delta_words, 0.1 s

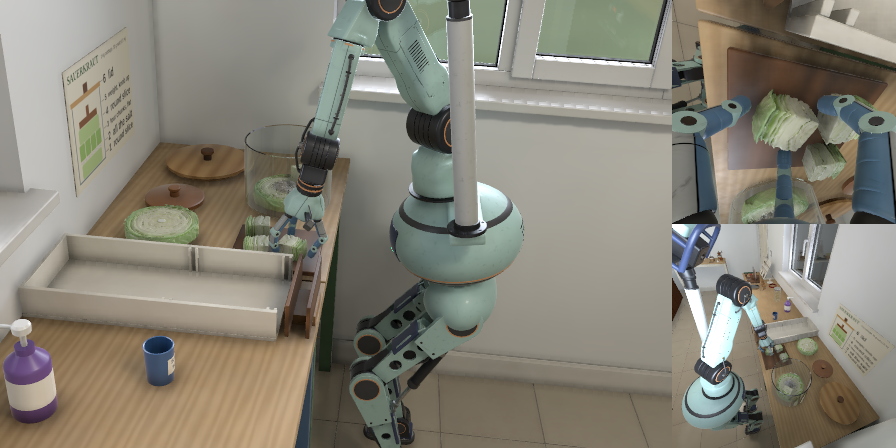R -52 887 1561, -21 98 8, -91 -22 36, 78, tips 0 -47 147, 41 24 146, -41 24 147. Base. Camera 924, 2 47 88, 100 -5 0

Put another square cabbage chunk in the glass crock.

R down 7 tipaway 0 open 1t500500500i500500500m500500500
